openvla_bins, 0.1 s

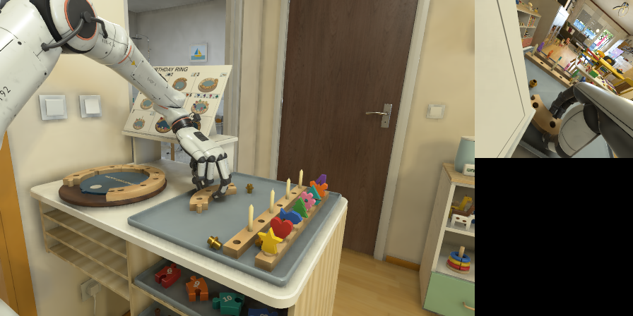R -88 96 836, -3 97 25, 86 15 -50, 44, tips 21 35 176, 33 100 177, 9 100 177, -14 57 90, -30 57 80. Base. Camera 326, 4 -97 -24

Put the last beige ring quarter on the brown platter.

127 124 127 128 128 128 53 128 128 128 128 128 128 128 128 128 128 128 127 128 129 127 128 128 128
